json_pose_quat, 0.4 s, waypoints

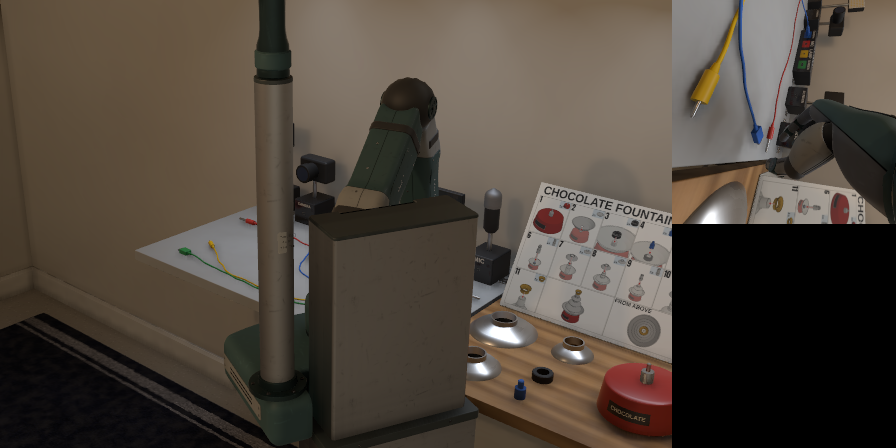R 381 -430 57, -7 -73 -68, 99 -14 6, 20, tips 15 23 124, 15 71 126, 6 44 74. Base. Camera -1184 601 946, 84 -39 -37, -42 -91 1
{"arm": {"position": [0.381, -0.430, 0.057], "rotation": [0.279, 0.701, 0.591, -0.284], "gripper": 0.020, "thumb": [0.015, 0.023, 0.124], "index": [0.015, 0.071, 0.126], "middle": [0.006, 0.044, 0.074]}, "base": [0.000, 0.000, 0.000]}

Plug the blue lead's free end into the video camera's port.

{"arm": {"position": [0.402, -0.423, 0.044], "rotation": [0.289, 0.670, 0.617, -0.296], "thumb": [0.015, 0.022, 0.124], "index": [0.015, 0.071, 0.125], "middle": [0.007, 0.044, 0.074]}}
